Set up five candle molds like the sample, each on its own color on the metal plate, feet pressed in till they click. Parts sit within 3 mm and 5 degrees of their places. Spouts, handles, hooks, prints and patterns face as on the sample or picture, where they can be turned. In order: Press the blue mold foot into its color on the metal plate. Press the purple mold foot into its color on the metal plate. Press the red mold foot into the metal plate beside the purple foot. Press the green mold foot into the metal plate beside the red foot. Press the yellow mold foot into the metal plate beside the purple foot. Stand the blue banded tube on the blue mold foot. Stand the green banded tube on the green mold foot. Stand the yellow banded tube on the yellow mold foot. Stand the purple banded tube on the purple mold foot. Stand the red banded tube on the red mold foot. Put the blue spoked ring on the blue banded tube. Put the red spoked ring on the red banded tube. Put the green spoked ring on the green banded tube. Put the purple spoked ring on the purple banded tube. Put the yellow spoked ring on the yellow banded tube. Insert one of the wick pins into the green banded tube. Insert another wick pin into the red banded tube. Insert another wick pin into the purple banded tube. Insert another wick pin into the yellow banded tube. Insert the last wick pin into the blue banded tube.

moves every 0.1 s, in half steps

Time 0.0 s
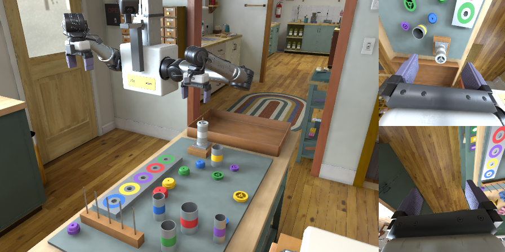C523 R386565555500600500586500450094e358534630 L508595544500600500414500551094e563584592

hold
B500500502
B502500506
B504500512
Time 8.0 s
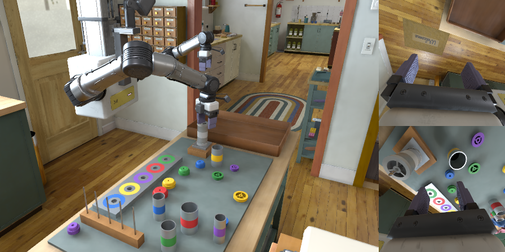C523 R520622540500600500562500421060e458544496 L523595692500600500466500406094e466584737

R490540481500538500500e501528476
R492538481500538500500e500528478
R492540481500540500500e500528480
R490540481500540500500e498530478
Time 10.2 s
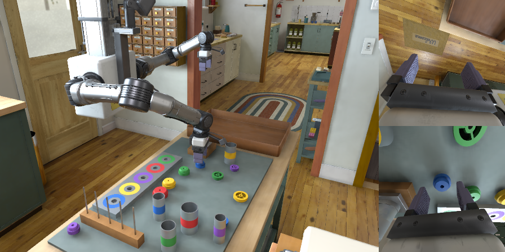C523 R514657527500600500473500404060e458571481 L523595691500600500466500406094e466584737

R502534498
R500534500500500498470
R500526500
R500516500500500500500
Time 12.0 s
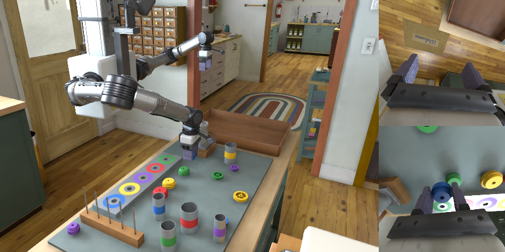C523 R503649517501600500461500408042e447565471 L523595691500600500466500406094e465584737

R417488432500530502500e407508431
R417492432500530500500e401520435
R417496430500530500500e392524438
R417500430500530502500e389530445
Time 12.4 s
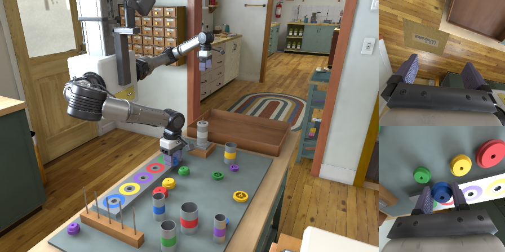C523 R484647501501600500439501421042e426569457 L523595692500600500466500406094e465584737

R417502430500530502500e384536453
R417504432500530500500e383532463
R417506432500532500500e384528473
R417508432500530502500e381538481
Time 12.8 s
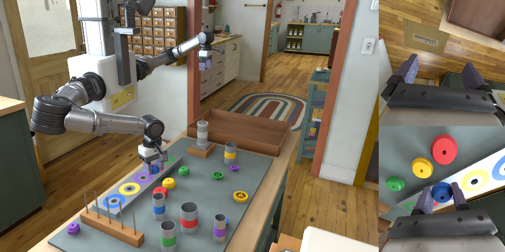C523 R466648486501600500423501437042e401576449 L523595691500600500466500406094e466584737

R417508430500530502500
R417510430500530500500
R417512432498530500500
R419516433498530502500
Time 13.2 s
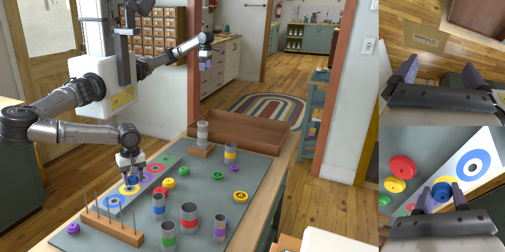C523 R449650472500600500411500455042e375584448 L523595691500600500466500406094e466585737

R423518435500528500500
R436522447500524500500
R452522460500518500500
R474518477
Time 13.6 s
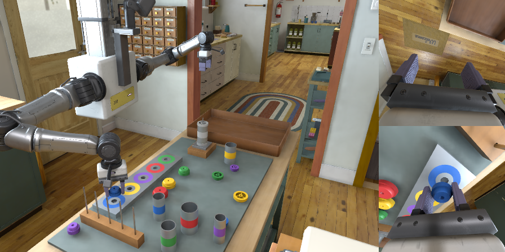C523 R436655461500600500405500470042e358590452 L523595692500600500466500406094e466585737

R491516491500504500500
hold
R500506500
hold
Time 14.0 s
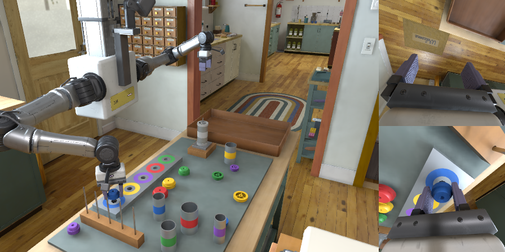C523 R436657461500600500404500471042e357591452 L523595692500600500466500406094e466585737

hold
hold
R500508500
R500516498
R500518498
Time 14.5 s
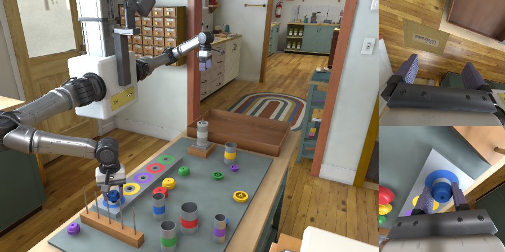C523 R436658461500600500404500471042e357591452 L523595692500600500466500406094e466585737

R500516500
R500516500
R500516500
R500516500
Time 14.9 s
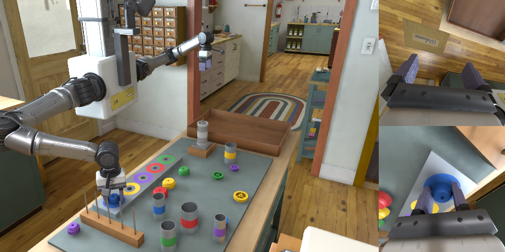C523 R436661460500600500404500471042e358591452 L523595692500600500466500406094e466584737

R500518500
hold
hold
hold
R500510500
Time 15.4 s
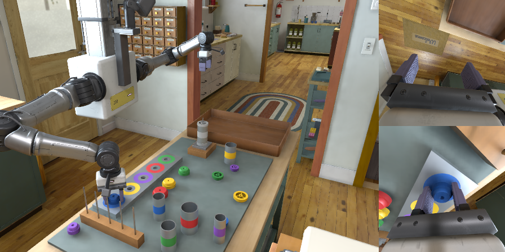C523 R436662461500600500404500471042e358590452 L523595691500600500466500406094e466585737

R500502500500500500514
R500500500
hold
hold
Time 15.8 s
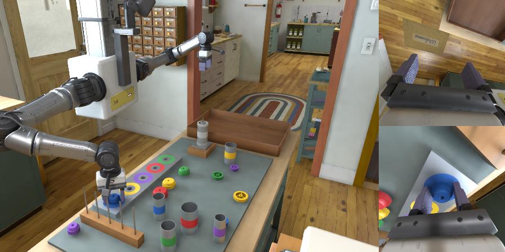C523 R436662461500600500404500471053e358591452 L523595692500600500466500406094e466585737

hold
hold
R500496500
R500482500
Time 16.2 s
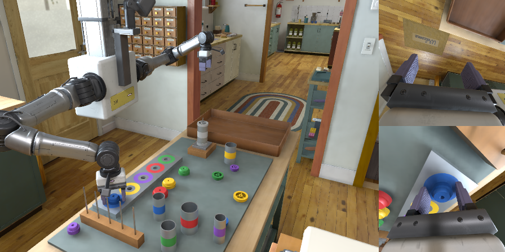C523 R436661461500600500404500471056e358591452 L523595692500600500466500406094e466584737

R500462500
R498432496
R495408491500504500500
R488398483500508500500
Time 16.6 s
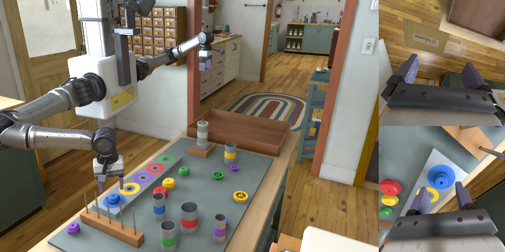C523 R435645459501600500404501472056e354591453 L523595692500600500466500406094e466585737

R479398472500512502500
R469408454500520502500
R460420441500526500500
R450444428500532500500
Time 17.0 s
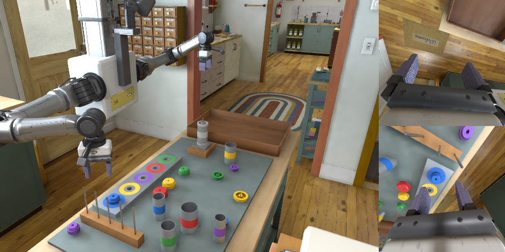C523 R428627449501600500401501487056e348592456 L523595692500600500466500406094e466585737

R443466419500536500500
R441496415500538502500e468516519
R443522415500536502500e472516517
R450552426500532500500e476512515
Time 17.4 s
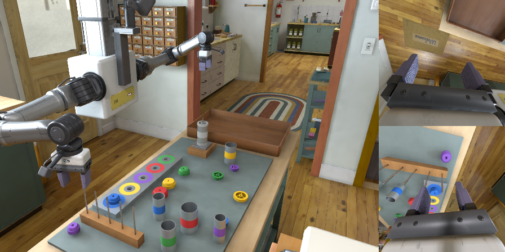C523 R416628432500600500401500513056e341595460 L523595691500600500466500406094e466584737

R458576441500526500500e483512512
R474596461498518500500e487506509
R486604480498510500500e496504504
R493592493e498502502
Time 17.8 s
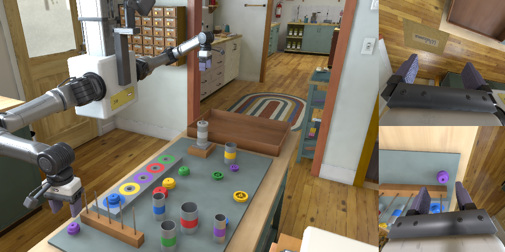C523 R411645425500600500403500524056e338596461 L523595691500600500466500406094e466584737

R498572498e502498498
R500548500e509500495
R500528500e506502497
R500512500
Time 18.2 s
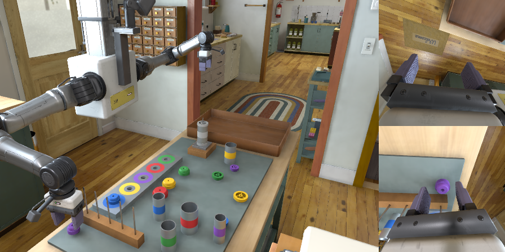C523 R411656424500600500403500525056e339596461 L523595691500600500466500406094e466584737

R502506500
hold
hold
hold
R500512500
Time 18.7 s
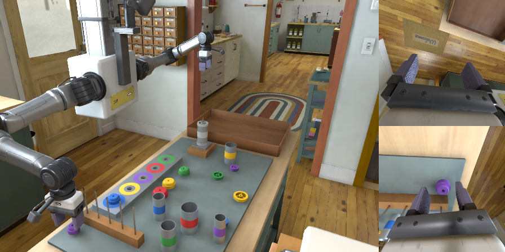C523 R411657424500600500403500525056e339596461 L523595692500600500466500406094e465584737

R500524502
R500532502500500502500
R500532500500500502470
R500526500
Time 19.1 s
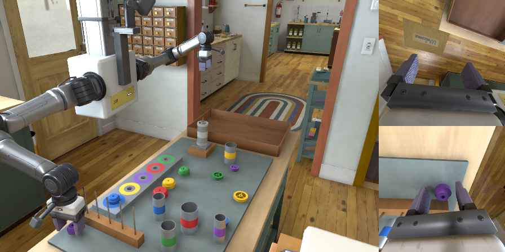C523 R411663425499600500403499525056e341595460 L523595692500600500466500406094e465584737

R500514500
R500506500
hold
hold
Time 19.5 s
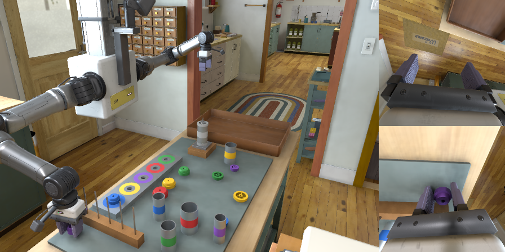C523 R411664424499600500403499525037e341595460 L523595691500600500466500406094e466584737

hold
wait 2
R500482500
R500460500
R500430500e485512510
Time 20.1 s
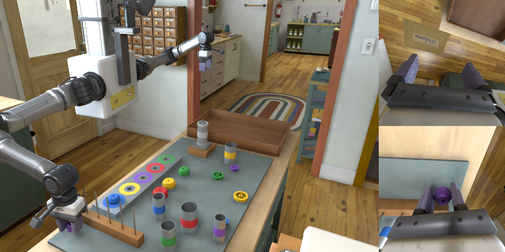C523 R411660425500600500403500525037e340595460 L523595692500600500466500406094e465584737

R500406500
R500392500
R500390502
R508394515e504496496
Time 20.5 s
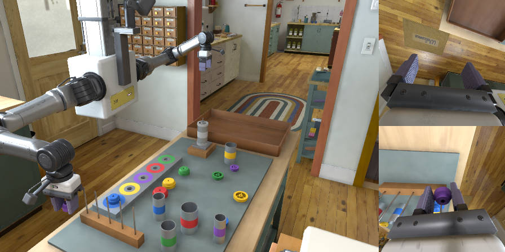C523 R411639425500600499403500525037e338596462 L523595691500600500466500406094e466584737

R521402530e513498491
R536424554
R548452576
R556482591
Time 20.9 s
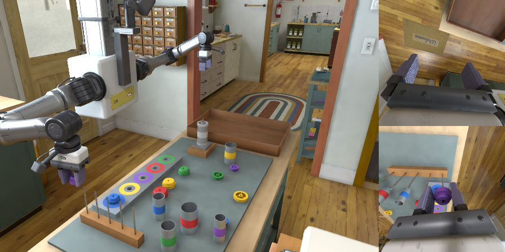C523 R416624433500600499403500525037e342594459 L523595691500600500466500406094e466584737

R558502595
R558518593
R558528593502500498500
R558536591
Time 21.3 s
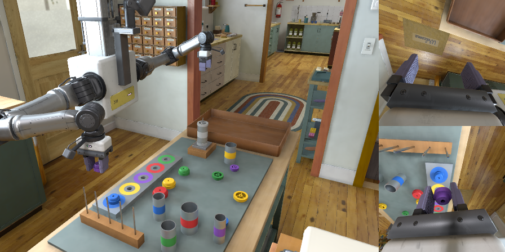C523 R430625455500600499403500525037e349590455 L523595691500600500466500406094e466584737

R557540589
R555546587
R553550586
R553554586
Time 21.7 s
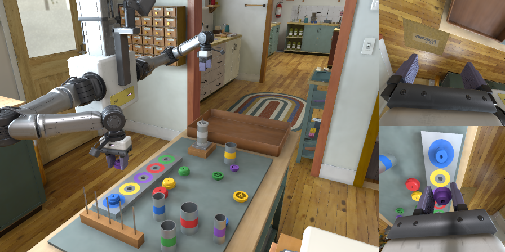C523 R441634473500600500403500525037e363586450 L523595691500600500466500406094e466584737

R553558582e597480481 Le500502500
R550562578e604482485
R546562574e602488489
R536562560
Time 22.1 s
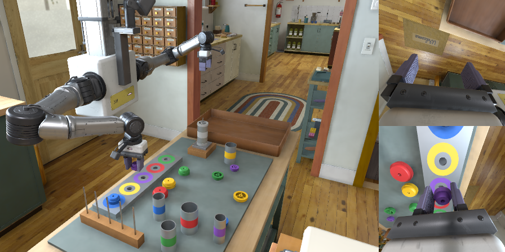C523 R451647490500600500403500525037e384583447 L523595691500600500466500406094e466584737

R526554541
R512540519
R503526506
R500512500
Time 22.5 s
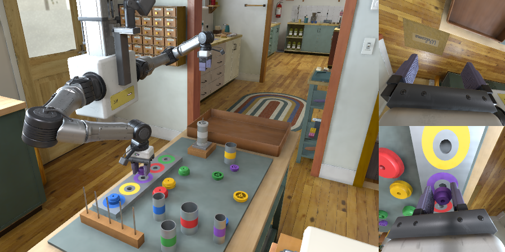C523 R455656496500600500403500525037e394585447 L523595692500600500466500406094e466584737

R500506500
hold
hold
hold
R500506500
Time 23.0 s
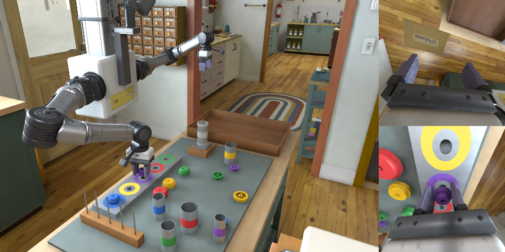C523 R455657496500600500403500525037e394585447 L523595692500600500466500406094e466584737

R502512500
R500516500
R500518500
R500518500
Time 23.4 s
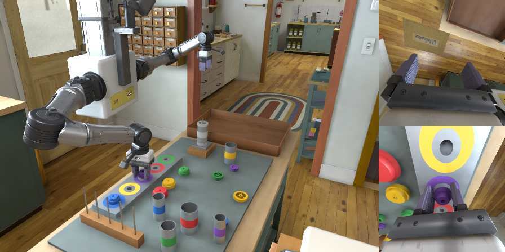C523 R455660496500600500403500525037e395587447 L523595692500600500466500406094e466584737

R500516500
R500516500
R498516500
R498516502
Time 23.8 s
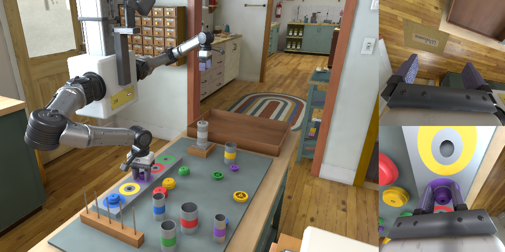C523 R455662495499600500403499525037e396587447 L523595691500600500466500406094e466584737

hold
hold
R500508500
R500500500500500498514
hold
